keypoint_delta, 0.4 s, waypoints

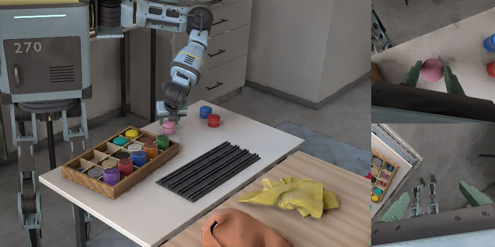R -603 655 1548, 0 100 0, -97 0 -25, 110. L -31 974 1892, -11 82 56, 98 0 19, 49. Base. Camera 1025, 2 46 89, 100 -3 0

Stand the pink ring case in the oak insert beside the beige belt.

R500499500 L466445464495499499504499501 B500500500
